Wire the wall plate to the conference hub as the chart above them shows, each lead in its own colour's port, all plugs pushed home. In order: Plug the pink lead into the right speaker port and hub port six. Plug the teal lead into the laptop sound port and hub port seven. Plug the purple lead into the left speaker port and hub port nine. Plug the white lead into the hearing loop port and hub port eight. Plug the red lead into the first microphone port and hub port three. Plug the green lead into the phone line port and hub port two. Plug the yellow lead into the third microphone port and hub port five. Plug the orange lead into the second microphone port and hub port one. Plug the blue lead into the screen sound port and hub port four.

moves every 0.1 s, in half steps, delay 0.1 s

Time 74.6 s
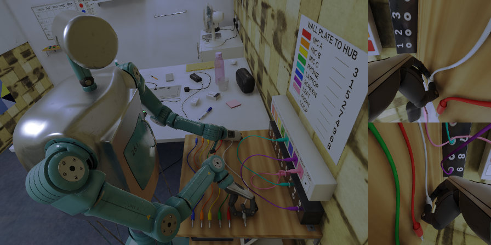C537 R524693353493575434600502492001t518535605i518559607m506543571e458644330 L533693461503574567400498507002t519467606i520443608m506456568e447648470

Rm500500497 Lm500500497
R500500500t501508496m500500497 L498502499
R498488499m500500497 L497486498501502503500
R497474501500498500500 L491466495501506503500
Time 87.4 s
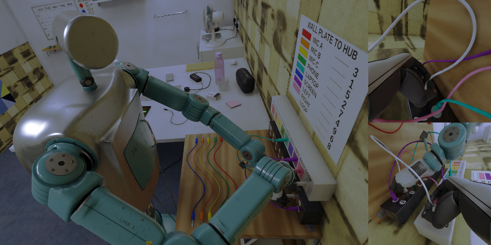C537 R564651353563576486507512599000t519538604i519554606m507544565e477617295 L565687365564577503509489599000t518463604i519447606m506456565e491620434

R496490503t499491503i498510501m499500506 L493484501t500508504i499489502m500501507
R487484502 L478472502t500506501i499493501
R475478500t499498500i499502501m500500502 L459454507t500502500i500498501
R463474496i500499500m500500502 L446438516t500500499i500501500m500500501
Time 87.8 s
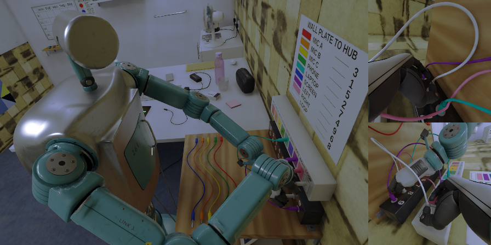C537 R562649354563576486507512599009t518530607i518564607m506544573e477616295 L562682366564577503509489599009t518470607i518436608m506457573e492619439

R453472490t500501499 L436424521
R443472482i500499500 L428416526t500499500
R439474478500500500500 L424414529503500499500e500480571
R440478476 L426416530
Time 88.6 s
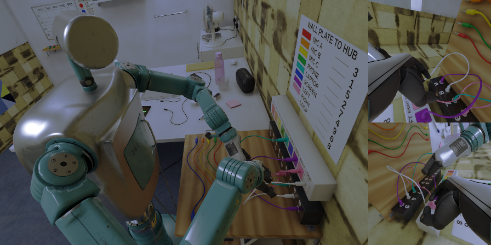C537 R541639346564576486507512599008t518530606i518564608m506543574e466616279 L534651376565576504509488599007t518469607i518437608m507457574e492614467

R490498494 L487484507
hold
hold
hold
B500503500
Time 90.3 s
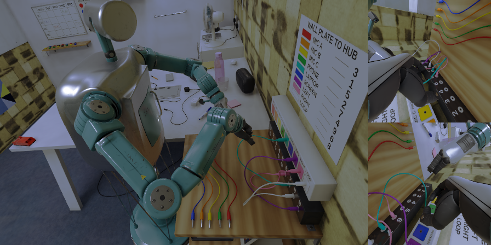C537 R541639398563576486506513599008t518530606i518564608m506543574e467616331 L533648430565576504508488599007t518469607i518437608m507457574e493613523

B499512500
hold
hold
hold
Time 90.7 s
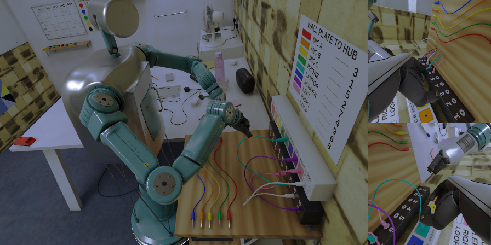C537 R541639408563576486506513599008t518530606i518564608m506543574e467616338 L533648439565576504508488599007t518469607i518437608m507457574e493613530

hold
hold
hold
R491504483504504500500 L490500515493502501500
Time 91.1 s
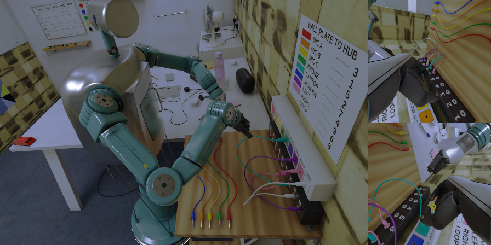C537 R541639407563576486506512599008t518530606i518564608m506543574e467616338 L533648439565576504508488599007t518469607i518437608m507457574e493613530

R480506466510508499500 L479500534486504501500
R465510444516516495500 L467506555478498502500
R455516425520522493500 L459514566475490500500
R448524409523528492500 L457526561480474498500
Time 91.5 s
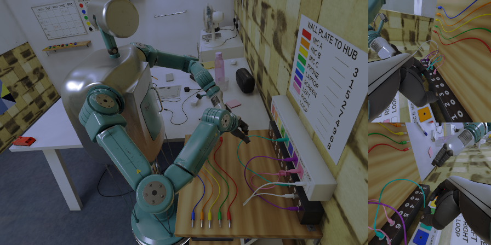C537 R537640400564576488513505599008t518531606i518564608m506543574e459616331 L529648445564577497508497600007t518469607i518437608m507457574e487615540

R444528403523534492500 L465534547488458498500
R444534403518540492500 L476536530497450498500
R446538408512544491500 L488534518504448497500
R450544422506548494500 L492534510507446499500
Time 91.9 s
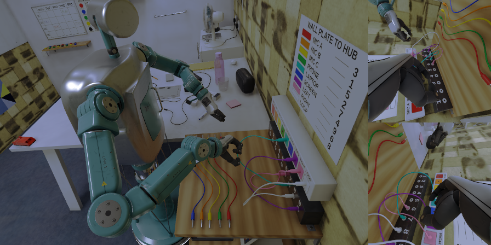C537 R527645383565575485533490594008t518531606i518564608m506543574e433611318 L522654455565576503487507599007t518469607i518437608m507457574e473625547

R457548433502552497500 L494534506508446502500
R468550446497556501500 L496534503510446503500
R476550457494558506500 L500534500511448504500
R483550468491556511500 L501536498510448506500
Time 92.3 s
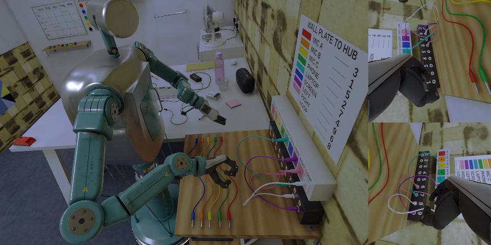C537 R516655365557573463566485573008t518530606i518564608m506543574e417617319 L520662459556576534446502584007t518469607i518437608m507457574e470637533

R490550476490554515500 L501536498510448508500e502524419
R494550485490554517500 L501536498509448509500
R497550489491554520500e543570574 L503536499507448508500
R497552489493552521500 L503538502507448508500
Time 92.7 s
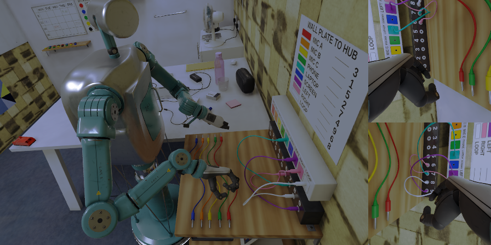C537 R513664358535574442589494546008t518530606i518564608m506543574e418635334 L520668460537575555421494561007t518469607i518437608m507457574e469643516

R497552489496550520500 L503540502506450510500
R499554490498546520500 L503542504504454509500
R499552490499540518500 L503540504502460508500
R499548493500528512500 L501538503502472505500
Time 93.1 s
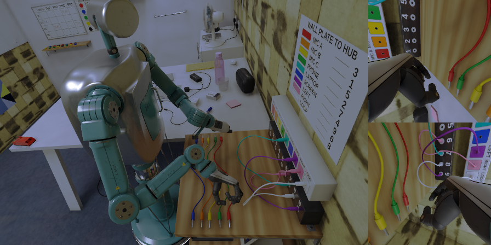C537 R511675355499574433599510510008t518531606i518564608m506543574e428645348 L519677461508574567405486527007t518469607i518437608m507457574e468645501

R500540496501514507500 L500534500501486503500
R499524497501506503500 L500522500
R500508500
hold
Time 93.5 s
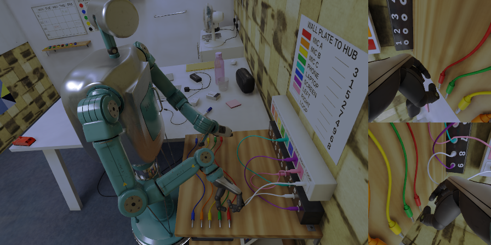C537 R510685354481573435598518492008t518531606i518564608m506543574e432647354 L519685461493573568402482509007t518469607i518437608m507457574e467645496

hold
R500512500 L499512502498498499500
R500522500 L497524501
R499528502 L497528501
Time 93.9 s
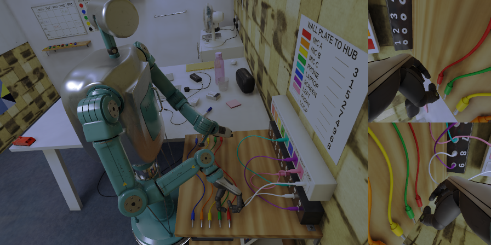C537 R510686354481573435598517492008t518531606i518564608m506543574e431648354 L519686461493573568402483509007t518469607i518437608m507457574e466645496

R499526502 L500526500
R500520500 L500520500
R503514499499498497500 L503514499501500498500
R512508500499498490500 L512508500499500493500
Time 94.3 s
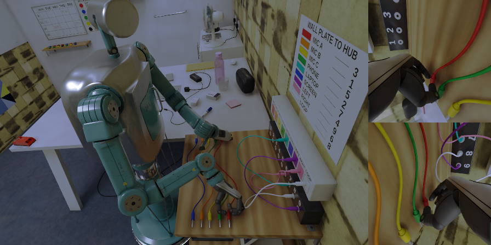C537 R510691354482573435598517492008t518531606i518564608m506543574e431648355 L519691461493573568402483509007t518469607i518437608m507457574e465646496

R519506499497500485500 L522506498497500485500
R521504500499500481500 L523504499497500480500
R519504499499500481500 L522504498499500481500
R513504498500500488500 L512506500500500488500
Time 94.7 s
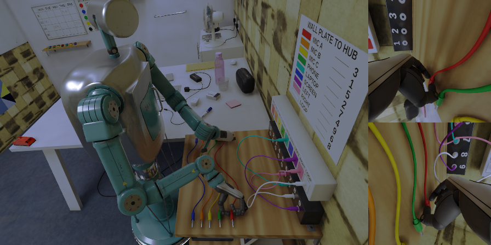C537 R514692354489574434599508492008t518530606i518564608m506543574e430648356 L522692461500574567401492509007t517469607i518437608m507457574e465645495

L504506500
R502502501
R500502500
hold
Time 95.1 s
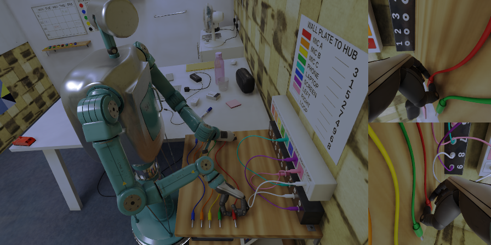C537 R516693354493574433600503492008t518530606i518563608m506543574e430649356 L524693461504575567400497508007t517469607i518438607m507457574e465645495

Rt500502500i500497500 Lt500498500i500502501
Rt500504500i501495500 Lt500496500i500504501
Rt500504500 L500504500500500500500i500505500
Rt500504500i501495500 Lt501496500i501505500
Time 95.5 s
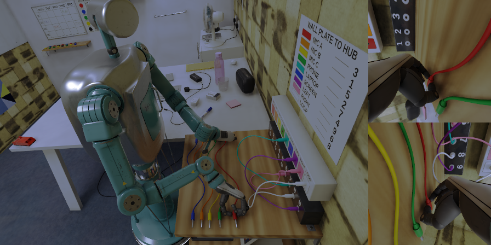C537 R516693354493574433600502492005t518532607i518562608m506543574e430649356 L524693461504575566400498509005t517468607i518439608m507457574e465645495

Ri500495500 Lt500500499i500503500
Rt500499499i500498499 Lt501499498i501503498m500500499
Rt501503497i501495497m500500498 Lt501496497i501506497m500500497
Rt501507495i502491495m500500497 Lt501493496i502508495
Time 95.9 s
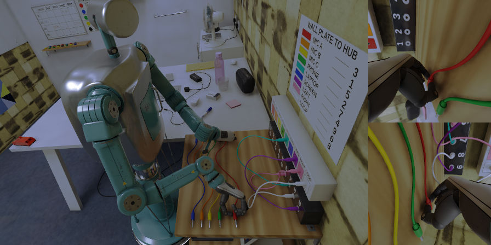C537 R516693354493574433600502492002t517533607i518559608m506543574e430649356 L525693461504575566400498508002t518466606i518441608m507457574e465645495

Rt501509496m500500497 Lm500500497
Rm500500497 Lt500492497i501508496m500500497
Rm500500497 Lm500500497
Ri501491496m500500497 Lm500500497
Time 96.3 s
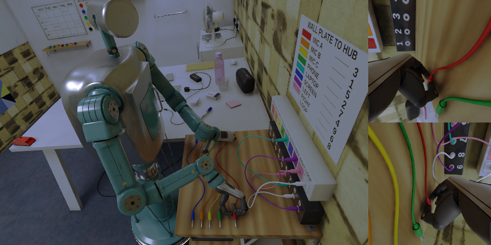C537 R516693354493574433600503492001t518534606i519558608m506544571e430649356 L525693461504575566400498508002t518466606i519442607m507456570e465645495

Rm500500497 Lm500500497
hold
Rm500500497 Lm500500497
hold
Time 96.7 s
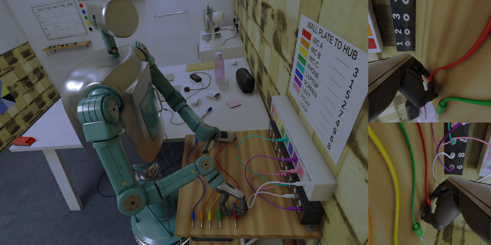C537 R516693354493574434600503492001t518534606i518558608m506544567e430649356 L524693461504575566400498508001t518465606i518442607m507456566e465645495

Rm500500497
Lm500499498
L497502501
R498486499500498500500m500501498 L497492501
R496466503500496500500 L497476501502502501500e510498510
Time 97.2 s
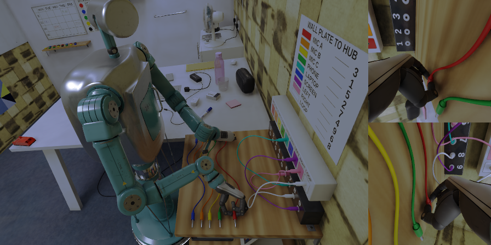C537 R516693354493574434600503492001t518534606i518558608m506544564e430649356 L524693461504575566400498508002t518465606i518442607m507456564e465646495

R492450514500480500500t500507497i501493496 L492458493500512500500t501495497i501506497
R483444530501462503500t500504498i501495497 L485450485499524502500t501498499i501504499
R487438552500450504500e484474450 L481448480500536504500
R499434572500446504500t500505498i501494497e504474459 L486450481501544503500t500497498i501504498
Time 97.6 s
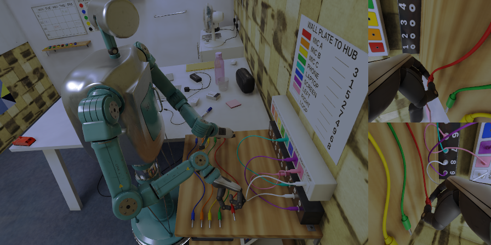C537 R515685356500575433600503503002t518534606i518558608m506545562e426647350 L523687460508575566401498515002t518466606i518442608m507455563e466646499

R512432582501446503500t500506498i501493497 L499440486501546503500t500495498i501505497
R519428586501450503500t500507497i501493496 L511426492500546504500t500494497i501506496
R524428584500456504500t501508496i502492495 L522416498500546504500t500493497
R528428586500458504500t501509496i502491495 L528414504501544503500i501507496
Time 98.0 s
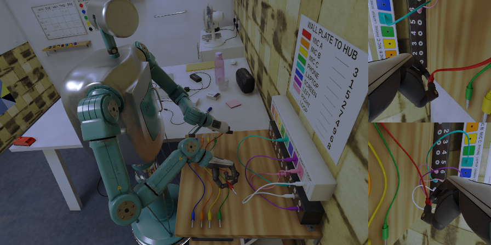C537 R516671372523575438591505541002t518534606i518557609m506545562e430642344 L522674456527575560411495545002t518466606i519442608m507455563e470644509

R528434589500454504500t501508496 L531412506501542503500t500492497i501508496e545462543
R529438592501452503500t501507497i501493496 L533414507503542504500t501491496i502509495e546456541
R533448594501448503500t501508496i501492495 L536422506503544504500e540454543
R532460598498446503500t501509496 L537430507503546504500
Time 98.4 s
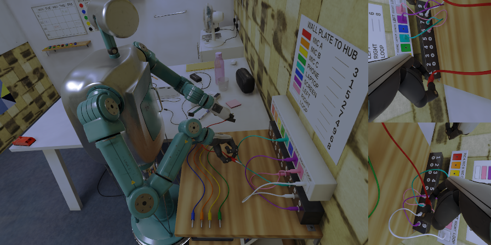C537 R523655393542575450570508571002t518534606i519557609m506545562e445641348 L530653456545576548434493574002t518466606i518442608m507455563e478636519

R534476599498444503500i502491495 L536446509501546503500
R536492596498442503500 L534460510501548503500
R545518587499444502500 L534476510503548504500
R558544578499452502500 L535488508503548504500
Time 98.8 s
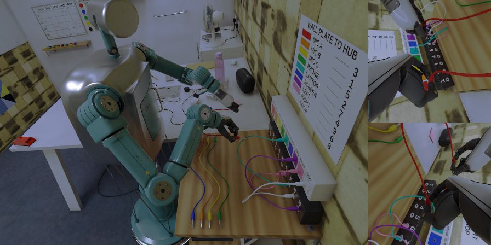C537 R531649415557576469535511593002t518534606i519557609m506545562e459636354 L538641457557576531463490592002t518466606i519442608m507455563e484627529

R566568555499466502500 L541500504501548503500
R569584532502480501500 L547510501502548501500
R570594514502490501500 L560520495502538501500
R569596504 L572532485502524501500
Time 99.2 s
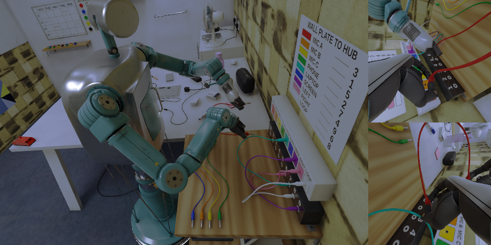C537 R542659428563576484510513599002t518534606i520557609m506545562e467634361 L545640458563577513493488599002t518466606i519442608m507455563e486620536

R569592499 L574538482500512500500
R566586496 L567536482
R556566494 L550528489
R542544494 L534518492
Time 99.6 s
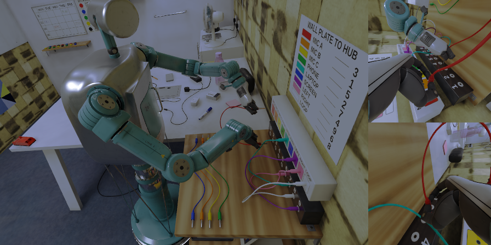C537 R559680429563577486507512599002t518534606i520557609m506545562e472633370 L562648454564577504509488599002t518466606i519442608m507455563e490618529

R525522496 L518510496
hold
R501502498t500506497i500494496
Rt500504498i500495497
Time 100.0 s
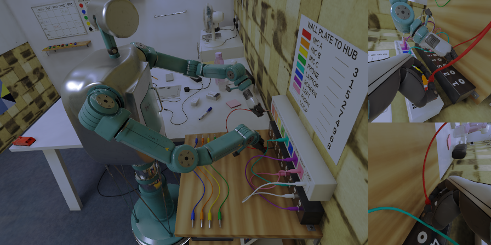C537 R565686429563577486507512599002t518534606i520557609m506545562e475630376 L567650453564577504509488599002t518466606i519442608m507455563e492617526

Rm500500501
hold
hold
Rt500506498i501494497 L500500500t501489495i501511493
R500502500500498500500t501509496i502491495 L504500500500502500500t502484491i503516489
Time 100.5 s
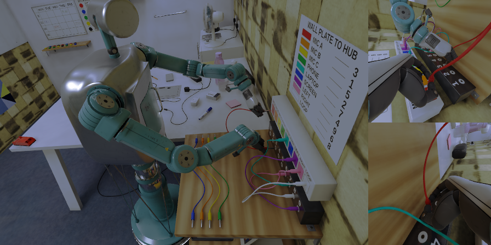C537 R565686428563576486507512599002t518534606i519557609m506545563e475631376 L567650453564577504509488599002t518466606i519442608m507455563e492617526

R503502499 L507500499501504503500t502482490i503517488
R504500500 L507500499i504518488
R504500500 L505498498
R504500500 L504500500
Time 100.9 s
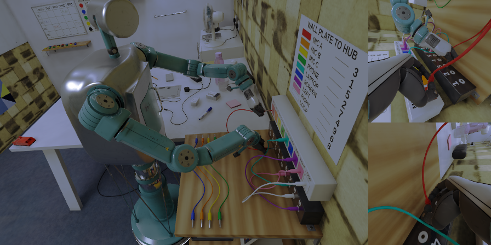C537 R565686428563576486506512599001t518535606i520557609m506545563e476630376 L568650453563577503511488599002t518466606i519442608m507455563e493617525

L504500500
R503500499 L504500500
R503500499 L504500500
R505500498 L505500498
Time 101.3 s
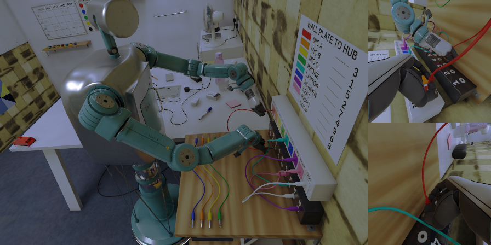C537 R566686428563576486506512599001t518535606i520557609m506545563e476630377 L569650453563577503511487599002t518466607i519442608m507455563e493616524

R507500499 L505500498
R510500499t501510495i500490494m500500499 L507500499
R500500500t501513493i501487492 L500500500
R498498499500500500500
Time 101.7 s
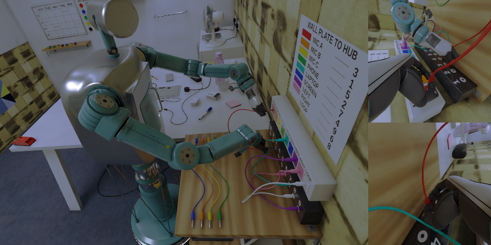C537 R567686428563577487506512599001t518535606i520558609m506545563e477629378 L570650453564577503511487599002t518466607i519442608m507455563e493616523

Rt501514493
hold
Ri503486491
hold
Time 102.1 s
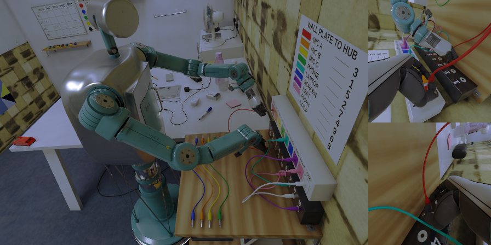C537 R566686428563577487506512599001t519535607i518558609m506545562e477629377 L570650453563577503511487599002t518466607i519442608m507455563e493616523

Rt501512494i503487493
Rt500509495i502490494
hold
R503500499
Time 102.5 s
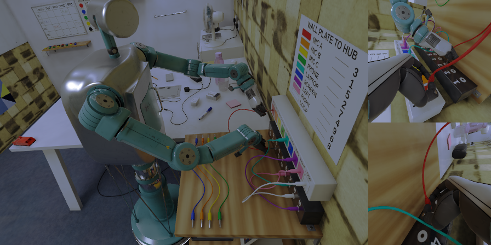C537 R566686428563577487506512599001t519535606i519558609m506545562e477629377 L570650453563577503511487599002t518466607i519442608m507455563e493616523

R504498500500498500500 L503500499498500499500
R508498502 L504500500
R509498500 L507502499
R509498500t500510495i501489493 L509500500
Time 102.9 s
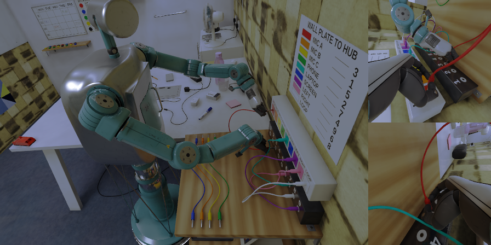C537 R568686428563577487505512599001t518535606i519558609m506545562e477629378 L570650453564577502511488599002t518466607i519442608m507455563e493616523

R506500501 L507500499
Rt500509495i501490494
hold
hold
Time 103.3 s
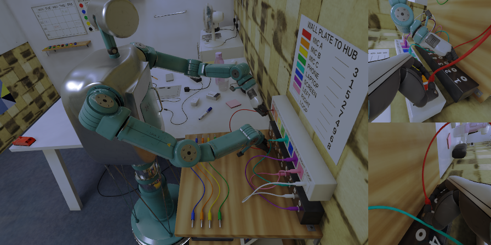C537 R569686428563577487505512599002t518534607i518558609m506545562e478628379 L571650453564577502511488599002t518466607i519442608m507455563e494616523

R500500500501500503500t501511495i502489494 L502500501501498503500t502479487i505520485
R503498499t501512494i503488493 L502498501502498505500t502477486i505521484
R503498499501500503500 Li505522483
R502498501501500503500 Lt502477485
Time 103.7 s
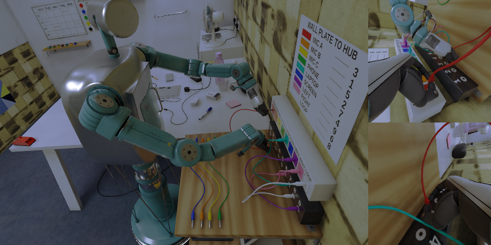C537 R569685428562578487505512599001t518534607i522557609m506545562e479627379 L571650453562578503510488599002t518466607i518442608m507455563e494615522

R500500504t501515492i496488491
R500500504499500502500t502518490i495487491 L502500501499500502500
R500500504501500503500t502520488i496486490
R503498504501500503500t503522486i500482487 L503498499
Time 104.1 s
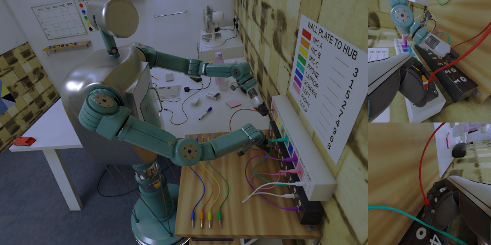C537 R569685428561578487506512599001t517534607i521556609m506545562e479627379 L571650453562579503510488599002t518466607i519442608m507455563e494615522

R503498502i502481486 L503498499501500503500
R504498500499500502500t503518489i503484489m500501499 L504498500
R505498498t502515492i502487492
R505498498t502517490i503485490 L507500499
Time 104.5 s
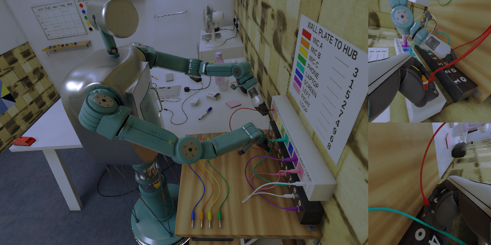C537 R569685428559580487506512599002t517534607i519556609m506545562e480626381 L571650453560580503511488599002t518465607i519442608m507455563e495614521

R508500498t502519488i503483488
R508500498t503521487i503481486m500500501 L507500499
R510498499500500500500t503523485i504479485 L509500500
R513498498t504525483i505478483 L512500500
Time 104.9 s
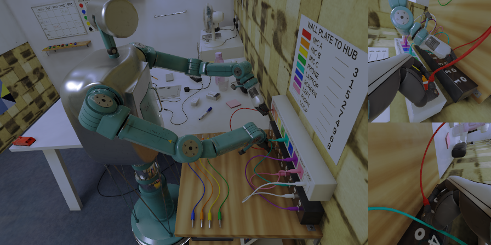C537 R570685428559580487505512599002t518534607i519556609m506546562e480625381 L572649453560580503511488599002t518466607i519442608m507455563e495614521

R514500496500500500500 L514500499
R513502498 L516500500
hold
hold
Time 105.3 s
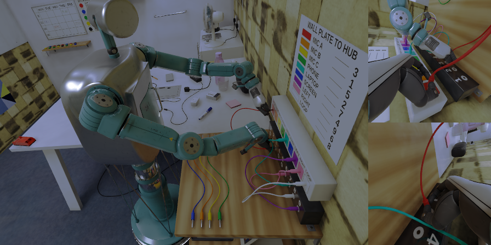C537 R571685428559580487505512599001t518534607i518556609m506546562e482624383 L573650452560580503511488599002t519466607i519442608m507455563e496613519

hold
hold
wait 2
R503502499t503524485i505480485m500499501 L503500502t500488493i502512492
R500500500t501514492i502490492m500499505 L500500500t500501500i500501500
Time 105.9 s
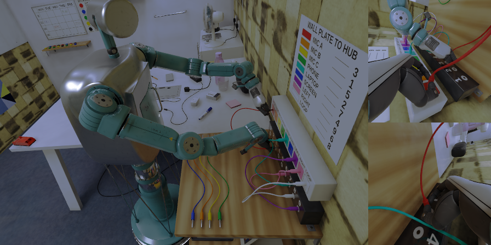C537 R571685428559580487505512599001t518534607i518556609m506546562e482624383 L573650452560580503511488599002t519466607i519442608m507455563e496613519

Rt500502498i500502498m500499507 Li500499500
Rt500497499i500506499m500499509 Lt500502500i500498500
Ri499507499 Lt500502500i500497500
R498502499t500496500m500500505 L497500501t500503500i500497500
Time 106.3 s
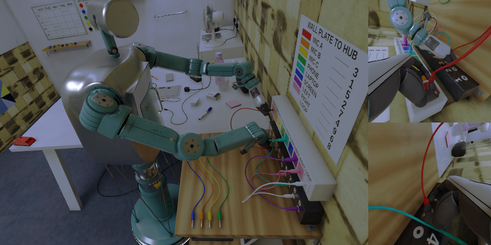C537 R571685428559580487506512599001t518534606i518558607m506544569e481624383 L573650452561580503510488599004t519467607i519441608m507455563e496614520

R490506497499500497500t500498500i500502500 L490504501499500497500
R480508498498500495500t500503500i500497500 L480506503499500493500t499496500i500504500m500501511
R478508499499502493500t500505500i501496500 L476506503499500493500i500506500
R481506501499502493500i500496500 L477506503498498495500i500506499
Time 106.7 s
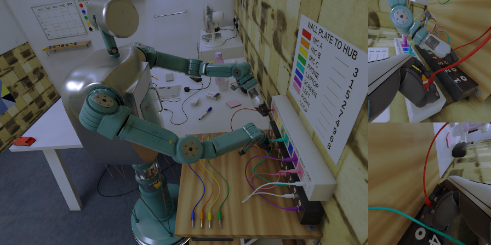C537 R569686428560579487506512599007t518531606i518563607m506544574e479626380 L571650453563578503510488599006t518469607i519439609m507456565e494615522

R488504500500500496500i501496500 Lt500496499i500501499
Rt500498500i500496500 L497502501501500498500t500499498i500504497
Rt500496500i500495500 L500500500t501493495i502509495m500500498
Ri500495500 Lt502487492i503515491m500500497
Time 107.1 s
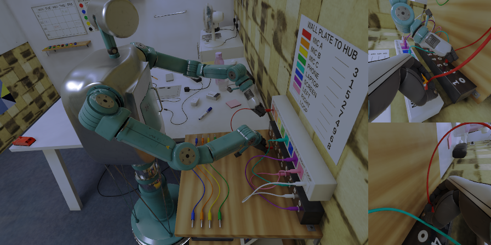C537 R567686428563576486507512599000t518536606i519558608m506544574e477629377 L569651453565576503509488599000t518464606i519444608m507456574e492617525

Ri501495500 Lt502485491i503515491m500500497
Rt500501499i500499499 Lt502487493i502513492m500500497
R503500499t501508497i501495496m500500498 L503498499t502485492i503514491m500500497
R504500500t501514494i502489493m500500497 L505498498t502487493i503513492m500500497
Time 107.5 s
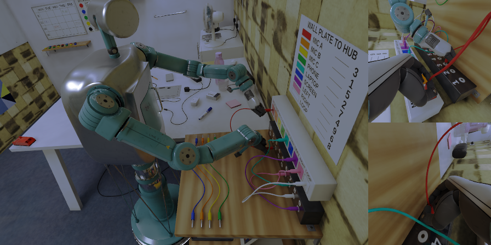C537 R567686428563577486507512599001t518532606i519554608m506544574e477629377 L569651453565576503509488599000t518462605i520448606m507456571e492617525

R507498499t502517491i503485490m500500497 L509498500t501491496i502510495m500500497
R512498500t502515493i503487492m500500497 L513500501m500500497
R513498501t502516492i503486491m500500497 L515498497t501489495i502511494m500500497
R515498502m500500497 L515498497t502487494i503512493m500500497
